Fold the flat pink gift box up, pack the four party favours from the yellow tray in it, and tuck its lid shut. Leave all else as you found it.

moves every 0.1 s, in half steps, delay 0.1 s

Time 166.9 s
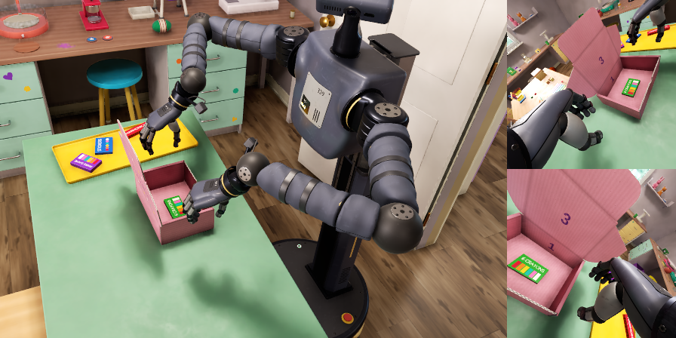C540 R447718531500600500411500454066t515507625i521587626m504587626r487588622l473589609e469664621 L487707452501599514599500487036t515479624i521427625m504427625r487427622l472425609e578658399

R443506574500506500500l499506497
R436510567500508500500e530488543
R427508553500508500500e517490522
R419506542500508500500
R414504530500508500500
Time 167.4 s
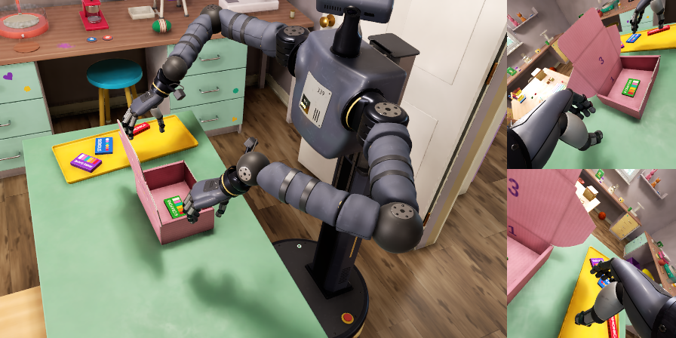C540 R430720548500600500409500459083t515497624i521596626m504596626r487596622l473594608e478662635 L487707453501599514599500487036t515479624i521427625m504427625r487427622l472425609e578658399

R409502521500508500500
R409502521501508502500
R415508527501510502500
R424516538500512500500
R432522547498514501500
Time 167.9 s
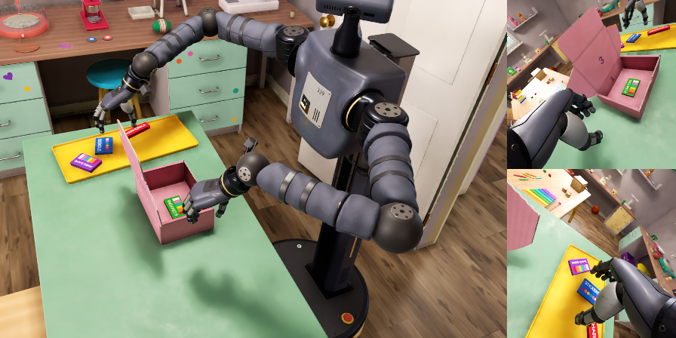C540 R406722555501600500406501467083t515497624i521596626m504596626r487596622l473594608e475663631 L487707452501599514599500487036t515479624i521427625m504427625r487427622l472425609e578658399

R439524548500514503500e495504491
R445524546501512502500e495502491
R459520536501508502500
R474512522500506500500
R488504511
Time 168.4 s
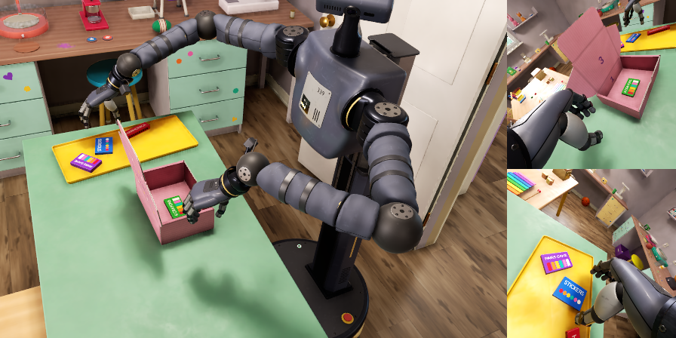C540 R392728567500600500403500476083t515497624i521596626m504596626r487596622l473594608e473665628 L487707452501599514599500487036t515479624i521427625m504427625r487427622l472425609e578658399

hold
hold
R499522493t500502500i500498500m500498500r500498500l500502499
R501546486500502500500t500504501i500499500m500499500
R501556483500504500500t500502500i500499500m500498500
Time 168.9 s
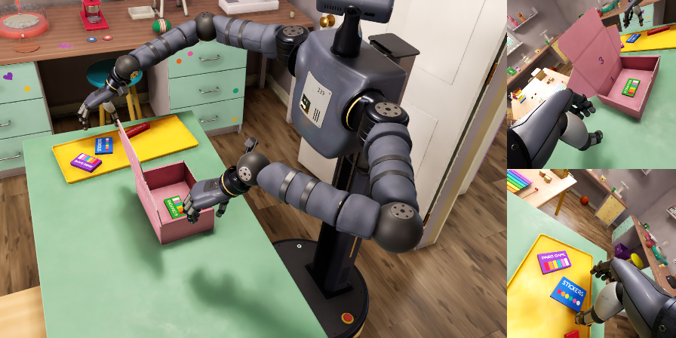C540 R391731567500600500403500477081t515498625i521595626m504595626r487595622l473593608e472666627 L487707453501599514599500487036t515479624i521427625m504427625r487427622l472425609e578658399

R501552483t500503500m500500499
R501540492t500500499m500499500
R500526497t500502500i500499500m500499500
R501524502t500498500m501500500
R500526500
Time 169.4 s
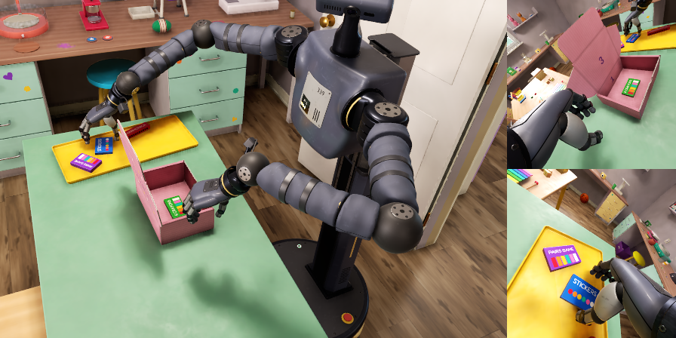C540 R391742564500600500402500479077t515501624i521594626m504594625r488594622l473593608e471671623 L487707452501599514599500487036t515479624i521427625m504427625r487427622l472425609e578658399

R500522500
R502516499l499503499
R502508499m499500500
hold
hold
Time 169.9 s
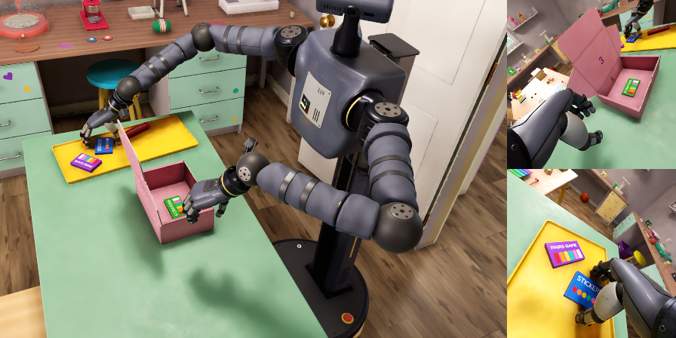C540 R391746564500600500402500479079t515499625i521593626m504594625r488594622l473595607e471673622 L487707452501599514599500487036t515479624i521427625m504427625r487427622l472425609e578658399

Rt500503500i500498500m500496500r500496500l500496502
Rt500504500i500497500m500495500r500495500
Rt500504500i500497500m500495500
Rt500504500i500497500m500495500r500495500l500494501
Rt500504500i500497500m500495500r500495500l500493501
Rt500504500i500497500m500495500r500495500l500494500
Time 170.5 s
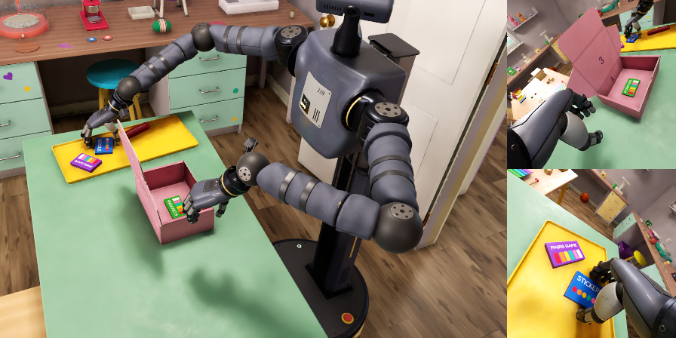C540 R391746564500600500402500479069t515504625i521590626m504588625r488588622l473588609e471673622 L487707452501599514599500487036t515479624i521427625m504427625r487427622l472425609e578658399

Rt500504500i500497500m500495500r500495500l500495500
Rt500504500i500497500m500495500r500495500l500495500
Rt500504500i500497500m500495500r500495500l500495500
Rt500504500i500496500m500495500r500495500l500495500
Rt500504500i500496500m500495500r500495500l500495500
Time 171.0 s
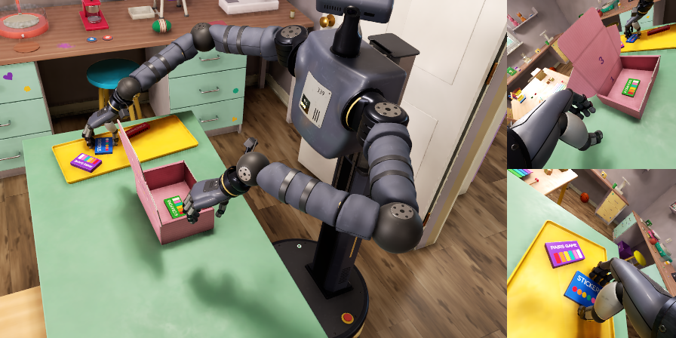C540 R391746564500600500402500479058t515510625i521585626m504580625r488580622l473579609e471673622 L487707452501599514599500487036t515479624i521427625m504427625r487427622l472425609e578658399

Rt500499500i500496500m500501500r500495500l500495500
Ri500496500m500501500r500501500l500495500
Ri500496500r500501500l500495500
Ri500495500l500495500
Ri500495500l500495500
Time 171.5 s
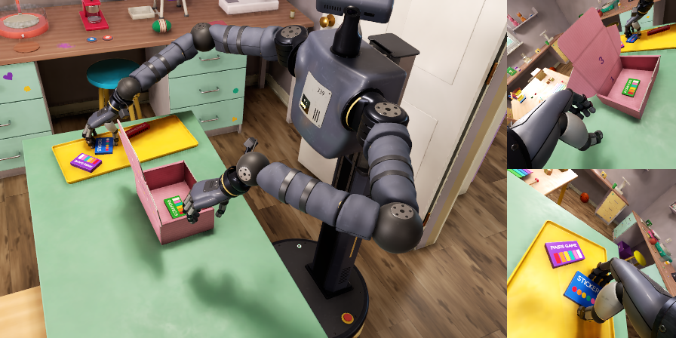C540 R391746564500600500402500479056t515508625i521579626m504580625r487579622l473571609e471673622 L487707452501599514599500487036t515479624i521427625m504427625r487427622l472425609e578658399

Ri500499500l499499500
Rt500506500i500499500m500499500r500499500l500507500
Rt500511499i500497499m500497499
Rt500514499i500494499r500498500
Rt500511499
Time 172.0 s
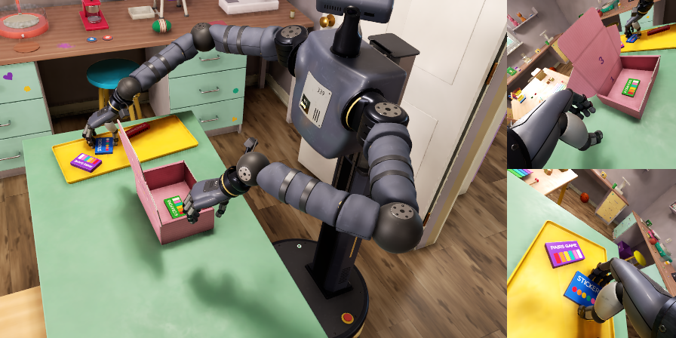C540 R391746564500600500402500479053t515511624i521579626m504579625r487578622l473575609e471673622 L487707452501599514599500487036t515479624i521427625m504427625r487427622l472425609e578658399

Rt500512499i500491499m500495500l500498500
Rr500497499
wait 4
R500492500e497488500
R500482500
R500464500
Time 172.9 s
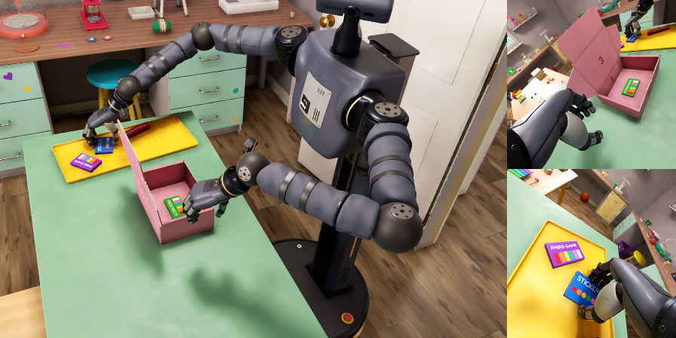C540 R391745564500600500402500479052t515510624i521578625m504578625r487577621l473574609e471672622 L487707453501599514599500487036t515479624i521427625m504427625r487427622l472425609e578658399

R502452499
R510446494
R524448485500496500500
R540452470500492500500
R557454458500490500500
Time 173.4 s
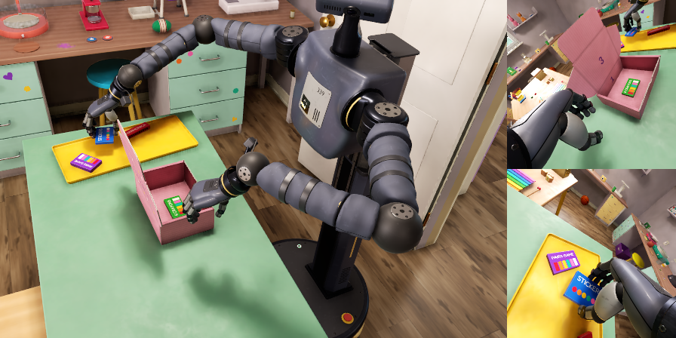C540 R395733562500600500403500477052t515510624i521578625m504578625r487577621l473574609e472668625 L487707452501599514599500487036t515479624i521427625m504427625r487427622l472425609e578658399

R568460453500488500500
R575464455500488500500
R582474466500488500500
R587484477500486500500e515488524
R592494483500486497500e518492527
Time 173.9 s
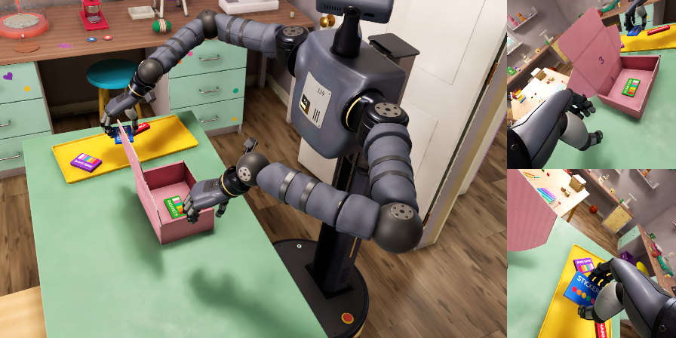C540 R414724551499600500406499467052t515510624i521578625m504578625r487577621l473574609e474665630 L487707452501599514599500487036t515479624i521427625m504427625r487427622l472425609e578658399

R593496485500488497500e516496521
R588494473500488500500e507498508
R578488458500490500500
R568486441500492497500
R560484429500492497500
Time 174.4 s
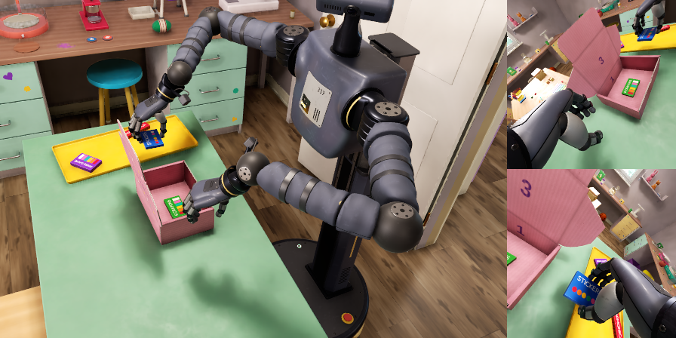C540 R437721543499600500410499457052t515510624i521578625m504578625r487577621l473574609e477664634 L487707453501599513599500487036t515479624i521427625m504427625r487427622l472425609e578658399

R552488420
R545494415500496500500e457502423
R541500413
R538502410
R538504410
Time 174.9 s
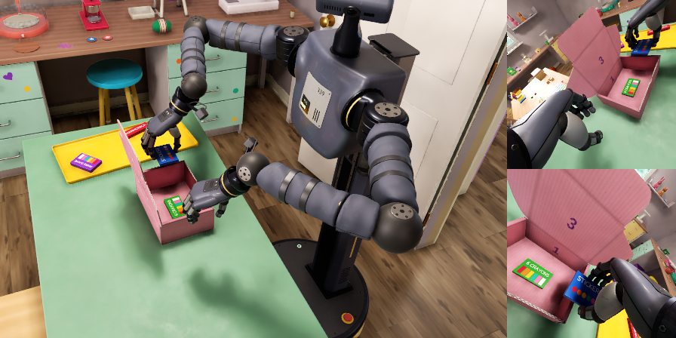C540 R450720521500600500411500453052t515510624i521578625m504578625r487577621l473574609e466665616 L487707452501599513599500487036t515479624i521427625m504427625r487427622l472425609e578658399

R538504410
R537504415e482506404
R535504421e489504411
R525502441e494504436
R517502461e499504456
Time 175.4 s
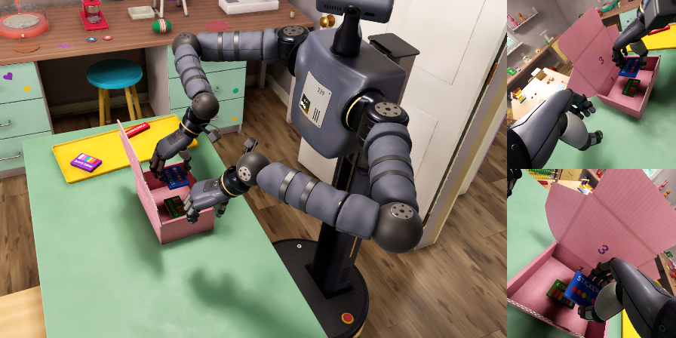C540 R460721498500600500412500453052t515510624i521578625m504578625r487577621l473574609e460668590 L487707452501599513599500487036t515479624i521427625m504427625r487427622l472425609e578658399

R508500482
hold
hold
hold
R500514500
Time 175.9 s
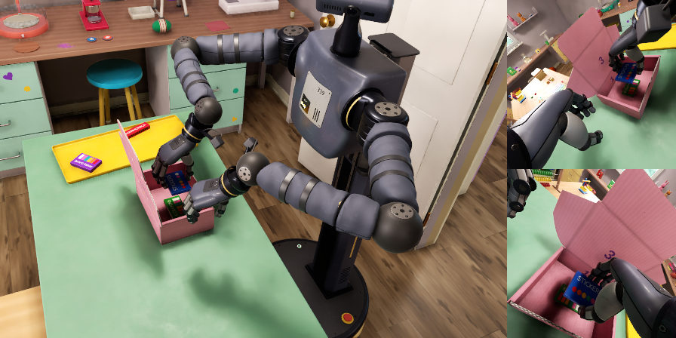C540 R461721495500600500411500453052t515510624i521578625m504578625r487577621l473574609e460668584 L487707453501599513599500487036t515479624i521427625m504427625r487427622l472425609e578658399

R499532498
R499552498
R497564500
R498568501
R500564500e506528498
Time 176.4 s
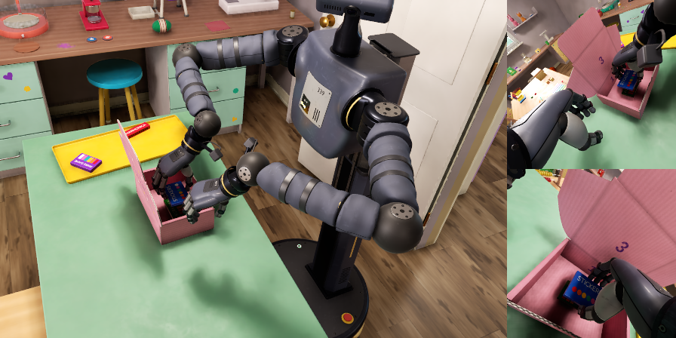C540 R461733494500600500412500453052t515510624i521578625m504578625r487577621l473574609e461674584 L487707452501599514599500487036t515479624i521427625m504427625r487427622l472425609e578658399

R500548500
R500532500
R500520500
R501514502t500510499i499494499m500497499r500499500
Rt500503500i500498500m500499500
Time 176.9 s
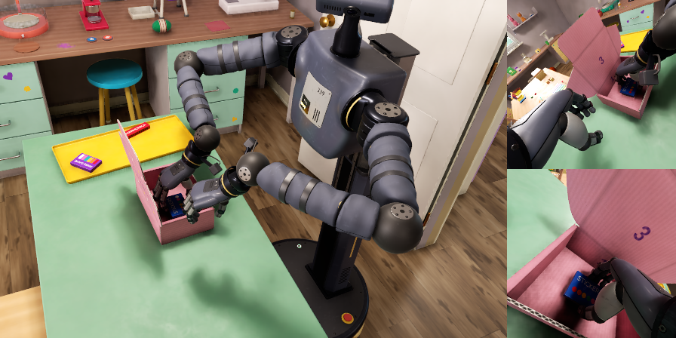C540 R461744494500600500412500453052t515510624i521578625m504578625r487577621l473574609e462680583 L487707452501599514599500487036t515479624i521427625m504427625r487427622l472425609e578658399

Rt500499500i500501500m500501500r500501500l500501500
R500500500t500498500i500503500m500503500r500502500l500503500
Rt500497500i500504500m500504500r500504500l500504500
Rt500496500i500504500m500505500r500505500l500505500
Rt500494500i500509500m500509500r500510500l500512500
Rt500498500i500507500m500507500l500511500
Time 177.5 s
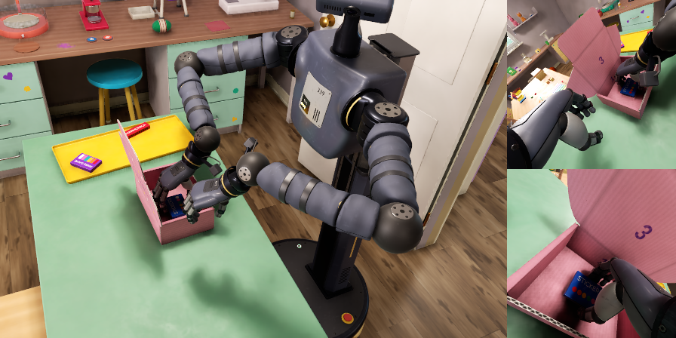C540 R461744494500600500412500453060t515506624i521582626m504582625r487581621l473578609e463680583 L487707452501599514599500487036t515479624i521427625m504427625r487427622l472425609e578658399

hold
hold
Rl500502499
R500498500
R500494500
R500492500l500499501
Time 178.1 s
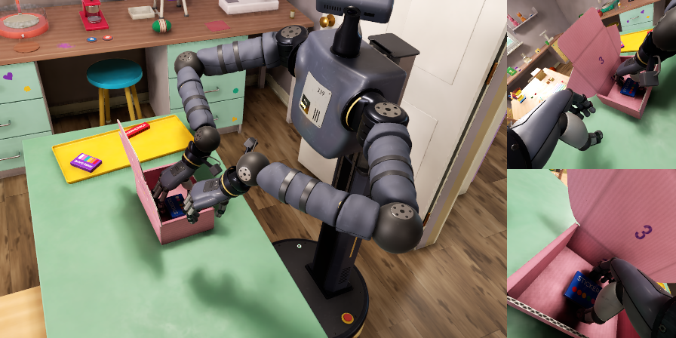C540 R461744494500600500412500453069t515504624i521589626m504589625r487589621l473590609e463680583 L487707452501599514599500487036t515479624i521427625m504427625r487427622l472425609e578658399

R500492500
R501484502l500499501
R501470502l499501500
R501448502
R501430504e491460505
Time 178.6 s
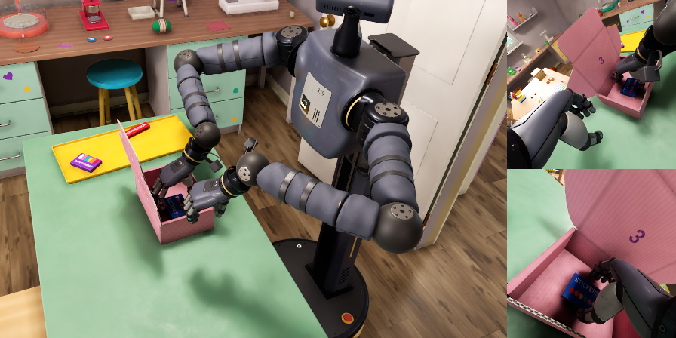C540 R461740494500600500412500453069t515504624i521589626m504589625r487589621l473589609e462679584 L487707452501599514599500487036t515479624i521427625m504427625r487427622l472425609e578658399

R499424511l500501500e491452511
R494430524
R484450546
R474468568
R468482582
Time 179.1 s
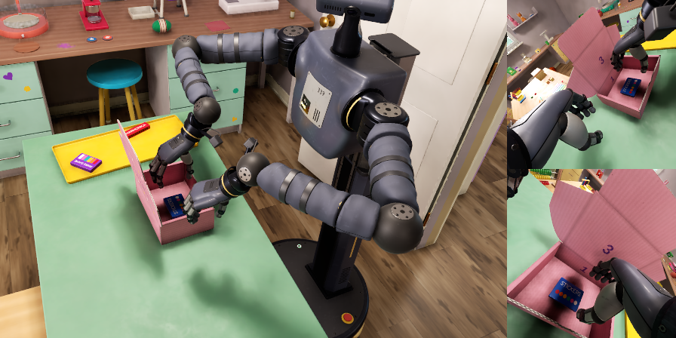C540 R459722500500600500412500453069t515504624i521589626m504589625r487589621l473590609e460669590 L487707452501599514599500487036t515479624i521427625m504427625r487427622l472425609e578658399

R463488588e519482598
R463492591e526480599
R463492591t500496500i500504500m500504500r500504500l500505498
R462494590t500491500i500510500m500510500r500510500l500508497
R457496588501496502500
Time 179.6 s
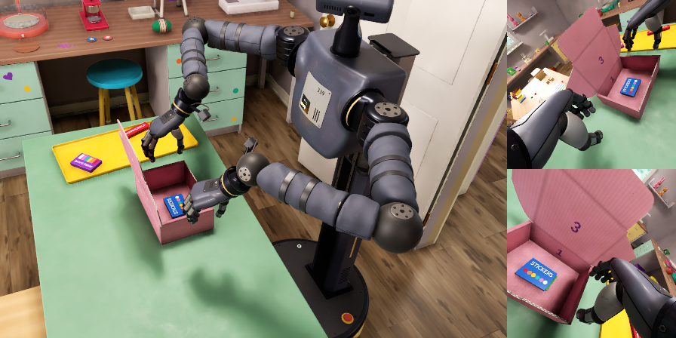C540 R450719523500600500412500453071t515504624i521589626m504590625r487590621l473590609e466665616 L487708452501599514599500487036t515479624i521427625m504427625r487427622l472425609e578658399

R451502583503490503500l499506497
R443506577503486503500
R434508561504482505500e532486546
R425508545505480506500
R416506523507478508500
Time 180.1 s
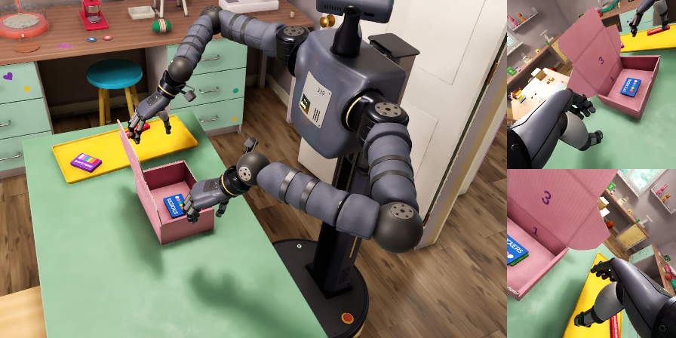C540 R436719544497600502417499445088t515495624i521599626m503599625r487599621l473596607e478662635 L487707453501599514599500487036t515479624i521427625m504427625r487427622l472425609e578658399

R410504504507476508500
R407504491507474508500
R407506488507474508500
R410510488507474508500
R413514489507474508500
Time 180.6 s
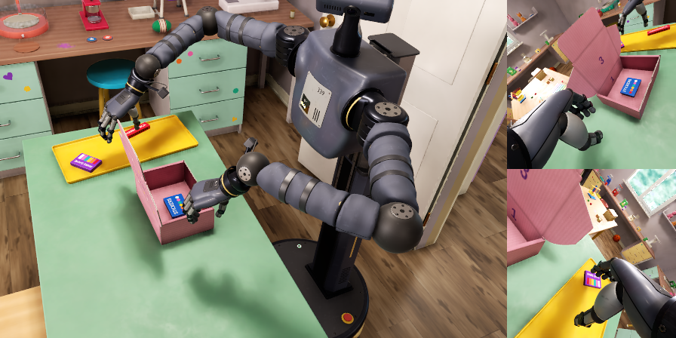C540 R411721546491599506431498427088t515495624i521599626m503599625r487599621l473596607e473662629 L487707452501599514599500487036t515479624i521427625m504427625r487427622l472425609e578658399

R416518489507474508500
R416518489507474508500
R417518490507476508500e475516432
R424516492505478509500e476518430
R444514493504484507500e485518444
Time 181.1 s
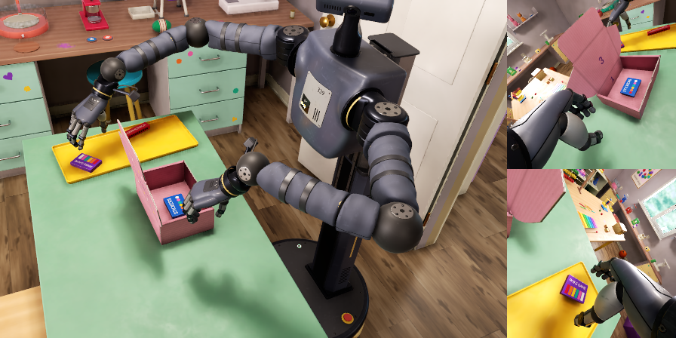C540 R388725543484598509450500413088t515495624i521599626m503599625r487599621l473596607e465666612 L487707452501599513599500487036t515479624i521427625m504427625r487427622l472425609e578657399

R463510498504488505500e489512457
R482502500
hold
hold
hold
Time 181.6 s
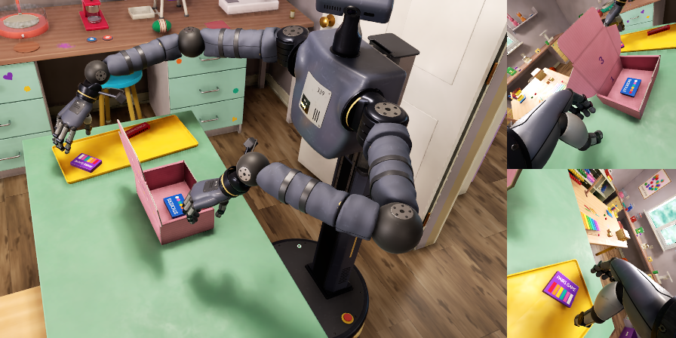C540 R379728542480597510459500409088t515495624i521599626m503599625r487599621l473596607e462669603 L487707452501599514599500487036t515479624i521427625m504427625r487427622l472425609e578658399

R507522496t500503500i500496500m501496500r500496500l499501500
R517546493500498500500t500505501i500498500m501499500
R523558490500496500500t500503500i500498500m500497500
R522552492t500503500m500499500
R514540495500498500500t500507501i500497501m500498500
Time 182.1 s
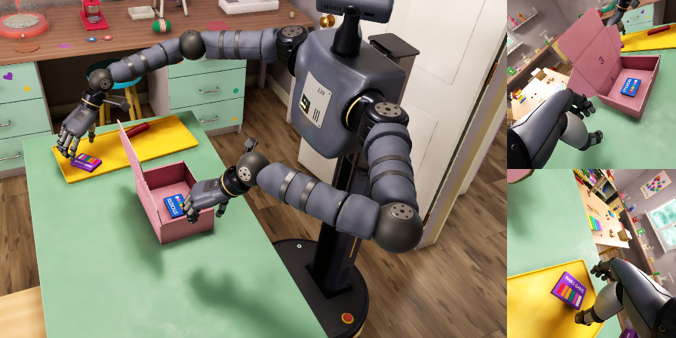C540 R382735541479597509460500408082t515499625i521596626m504596625r487595621l472596606e463672603 L487707452501599514599500487036t515479624i521427625m504427625r487427622l472425609e578658399

R506528498t500501500i500499500m500499500
R499522498t500498500
R500526500
R501524502
R500516500
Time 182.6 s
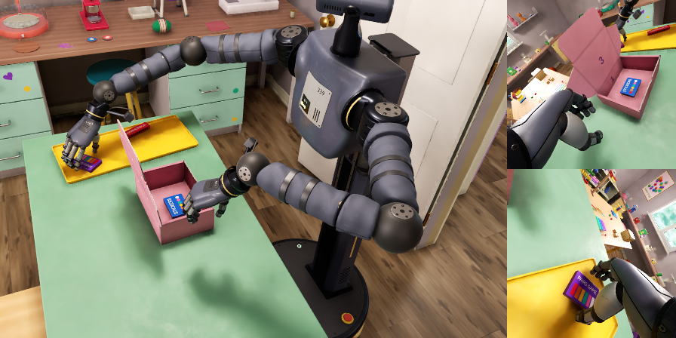C540 R384744540479597509461500408079t515500625i521594626m504595625r487595621l472597606e464677602 L487707452501599514599500487036t515479624i521427625m504427625r487427622l472425609e578658399

R500508500
hold
hold
Rt500502500i500497500m500496500r500495500l500497501
Rt500503500i500496500m500495500
Ri500496500m500495500r500495500
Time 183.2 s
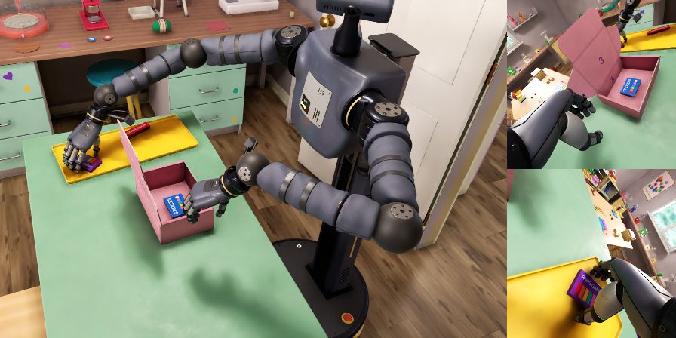C540 R384746540479597509461500408078t515500625i521594626m504593625r487593621l472595607e464678602 L487707452501599514599500487036t515479624i521427625m504427625r487427622l472425609e578658399

Rt500503500i500495500m500495500r500495500l500494502
Ri500495500m500495500r500495500l500490502
Rt500502500i500495500m500495500r500495500
Rt500502500i500495500m500495500r500495500l500494500
Rt500502500i500495500m500495500r500495500l500496500
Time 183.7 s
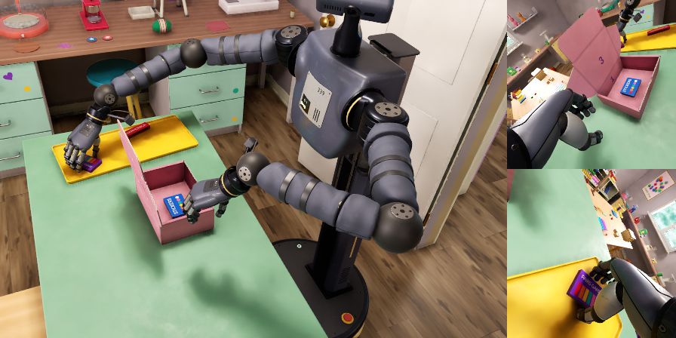C540 R384746540479597509461500408067t515504625i521588625m504585625r487585621l472584609e464678602 L487707452501599514599500487036t515479624i521427625m504427625r487427622l472425609e578658399

Rt500503500i500495500m500495500r500495500l500496500
Ri500495500m500495500r500495500l500495500
Rt500503500i500495500m500495500r500495500l500495500
Rt500503500i500495500m500495500r500495500l500495500
Rt500503500i501495500m500495500r500495500l500495500
